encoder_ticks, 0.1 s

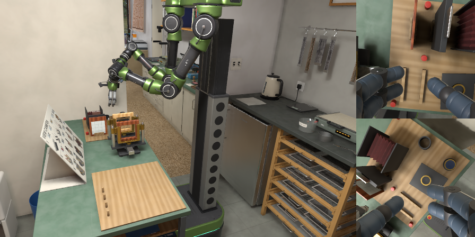R joints 32 -5 137 46 -99 125, 433 -331 1184, 25 0 -97, -74 -64 -19, 27, tips 0 -23 145, 12 22 147, -12 22 147. L joints -38 21 88 25 -78 127, 516 -158 1081, 16 3 -99, 1 -100 -2, 27, tips 0 23 146, 12 -22 146, -12 -22 147. Torso joints 821. Base. Camera 723 1384 1605, -37 -85 -38, -92 39 4
2417,1995,3604,2569,919,3474,27,0,-23,145,12,22,147,-12,22,147,1615,2287,3052,2332,1156,3490,27,0,23,146,12,-22,146,-12,-22,147,821,0,0,2048

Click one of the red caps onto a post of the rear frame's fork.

2416,1994,3605,2569,919,3475,28,0,-24,145,12,22,147,-12,22,147,1603,2311,2869,2364,1304,3432,28,0,23,146,12,-22,146,-12,-22,147,821,0,0,2048
